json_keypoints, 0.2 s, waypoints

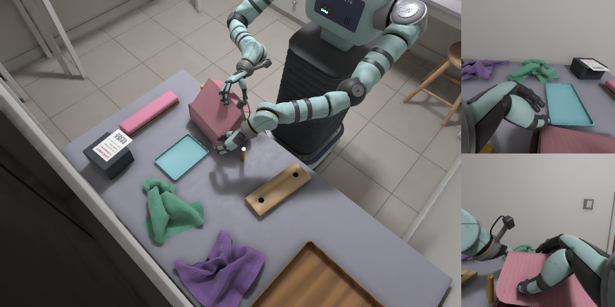R 600 -37 161, 54 60 -60, 84 -39 37, 62, tips 14 2 105, 18 76 106, 3 76 105. L 731 8 92, 15 -70 -70, -93 -34 14, 16, tips 13 -25 105, 18 -54 105, 4 -54 106. Base. Camera 1133 428 988, -38 -34 -86, -70 72 3
{"right": {"points": [536.1, -108.7, 233.1, 565.9, -21.3, 146.2, 634.8, -52.7, 176.6], "thumb": [13.8, 1.8, 104.6], "index": [17.7, 75.8, 105.6], "middle": [3.3, 76.4, 105.2]}, "left": {"points": [712.4, 92.4, 175.3, 714.1, 2.2, 94.2, 747.7, 14.5, 89.2], "thumb": [12.6, -25.1, 104.9], "index": [17.7, -53.9, 105.4], "middle": [3.5, -53.9, 105.8]}, "base": [0.0, 0.0, 0.000]}

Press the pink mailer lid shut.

{"right": {"points": [536.1, -107.9, 232.9, 566.5, -20.9, 146.1, 634.5, -51.9, 176.3], "thumb": [11.4, 2.8, 104.6], "index": [17.7, 75.7, 105.5], "middle": [3.3, 75.9, 105.2]}, "left": {"points": [708.1, 92.6, 173.6, 709.8, 2.4, 92.3, 743.7, 15.0, 87.3], "thumb": [12.8, -25.1, 104.9], "index": [17.6, -54.2, 105.4], "middle": [3.6, -53.1, 105.8]}, "base": [0.0, -0.1, 0.000]}
